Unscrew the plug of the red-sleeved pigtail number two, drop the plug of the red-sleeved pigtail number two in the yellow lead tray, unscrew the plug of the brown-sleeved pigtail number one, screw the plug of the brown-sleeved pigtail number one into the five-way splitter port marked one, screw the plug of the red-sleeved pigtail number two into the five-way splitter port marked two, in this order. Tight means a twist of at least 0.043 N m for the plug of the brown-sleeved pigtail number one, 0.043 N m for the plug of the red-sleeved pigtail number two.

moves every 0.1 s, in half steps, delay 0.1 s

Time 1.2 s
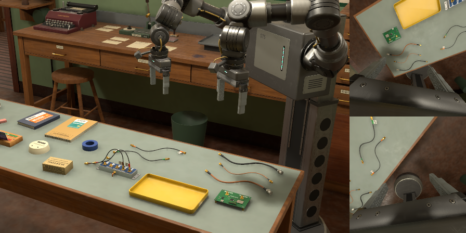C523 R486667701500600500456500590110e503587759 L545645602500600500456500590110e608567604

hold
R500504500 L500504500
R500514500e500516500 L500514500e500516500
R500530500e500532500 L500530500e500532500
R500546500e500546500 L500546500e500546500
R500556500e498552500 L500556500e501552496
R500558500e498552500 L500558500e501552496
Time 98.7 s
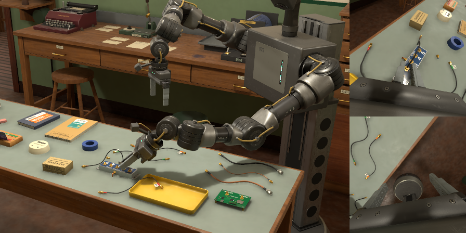C523 R486679701500600500456500590110e503600759 L456707613427568503504500600016e567681632

hold
L502500500502498502500
L500500498502498502484
hold
L500500500500496500500
L500502500500488500500
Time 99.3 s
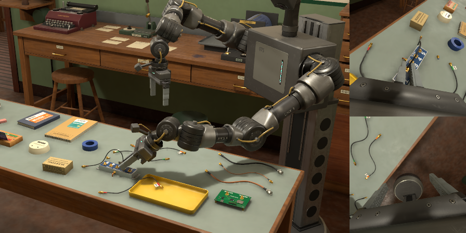C523 R486679701500600500456500590110e503600759 L456706612426568502503500600008e567682632

L500502498500478500500
L500502498500466500500
L500502498500454498500
L500500498502440498500
L502502498504432501500
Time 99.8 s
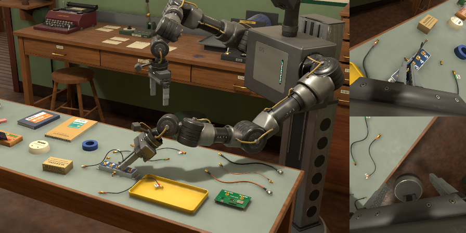C523 R487679701500600500456500590110e503600759 L456706612429568482476501597008e568688636

L502502498504426501500
L502502498504428501500
L502502500502436498500
L502502500502444500500
L502502500502456500500
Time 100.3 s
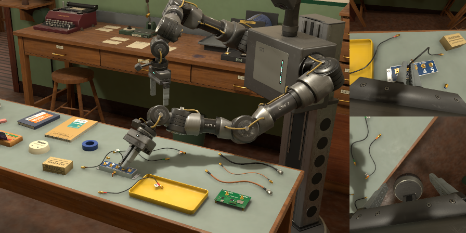C523 R487679701500600500456500590110e503600759 L457706611450568446427500568008e560678644

L502502500504466501500
hold
L502502502502492500500
hold
hold
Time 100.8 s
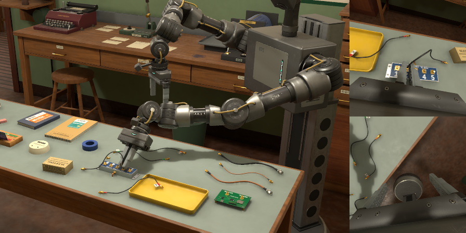C523 R486679701500600500456500590110e503601759 L457706611461568438415499552008e555671650

hold
hold
L500502502
hold
hold
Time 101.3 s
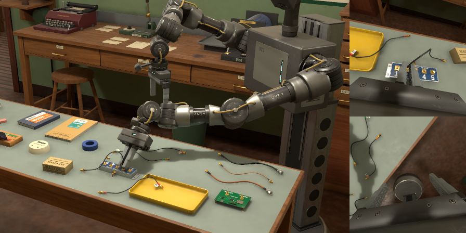C523 R486679701500600500456500590110e503600759 L457706611461568437414499552008e555671650

hold
hold
hold
hold
hold
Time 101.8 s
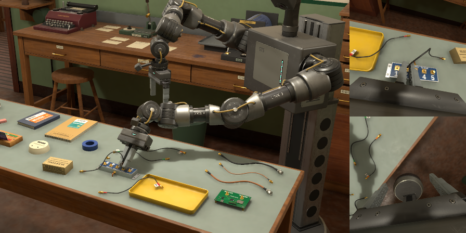C523 R486679701500600500456500590110e503600759 L457706611462568437414499552008e555670650

hold
hold
hold
hold
hold
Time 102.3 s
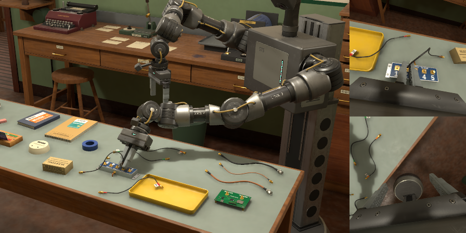C523 R487679701500600500456500590110e503600759 L457706611462568437414499552008e555670650

hold
hold
hold
hold
hold
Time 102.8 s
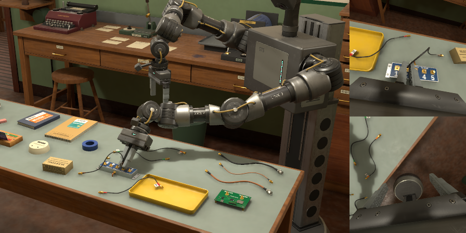C523 R486679701500600500456500590110e503600759 L457706611462568437414499552008e555670650

hold
hold
hold
hold
hold
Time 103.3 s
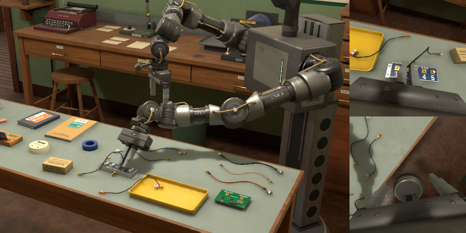C523 R486679701500600500456500590110e503600759 L457706611462568437414499552008e555670650

hold
hold
hold
hold
hold
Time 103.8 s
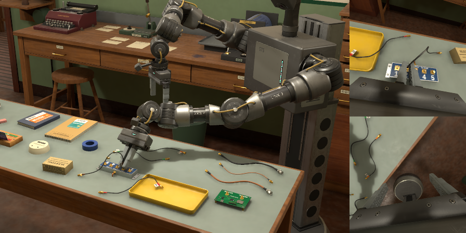C523 R486679701500600500456500590110e503600759 L457706611462568437414499552008e555670650

hold
hold
hold
hold
hold
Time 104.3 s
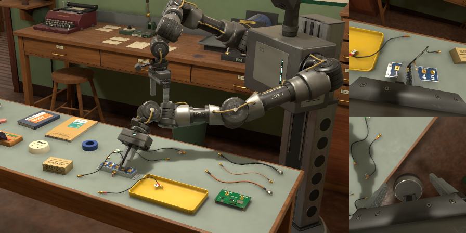C523 R486679701500600500456500590110e503600759 L457706611462568437414499552008e555670650

hold
hold
hold
hold
hold
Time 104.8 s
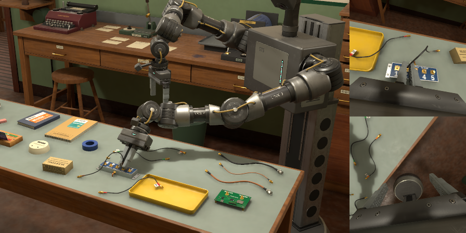C523 R486679701500600500456500590110e503600759 L457706611462568437414499552008e555670650

hold
hold
hold
hold
hold
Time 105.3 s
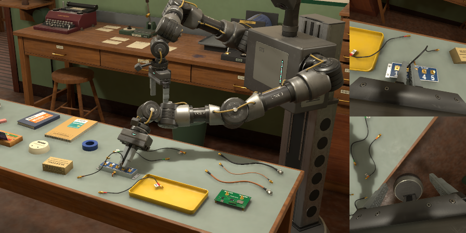C523 R486679701500600500456500590110e503600759 L457706611462568437414499552008e555670650

hold
hold
hold
hold
hold
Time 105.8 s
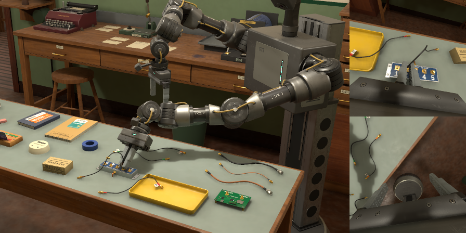C523 R486679701500600500456500590110e503600759 L457706611462568437414499552008e555670650

hold
hold
hold
L500502502500500500510
L502502502500502500507
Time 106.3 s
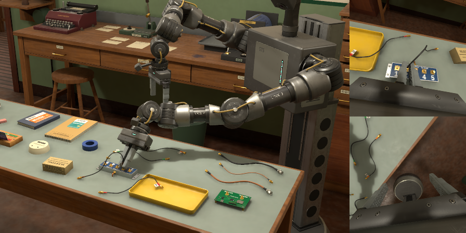C523 R486679701500600500456500590110e503600759 L457706611462568437414499552007e555670650

L502502502502506498500
L500502502502524498500
L498500502500544500500
L500502500500556502500
L500498498500556502482
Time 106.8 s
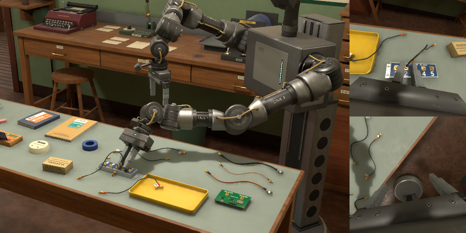C523 R486679701500600500456500590110e503600759 L457707612453569444423500564017e559677645

L500496498500538502500
L498496500498514500500
L500496498498492500500
L500498498500476500500
L500498498500460500500
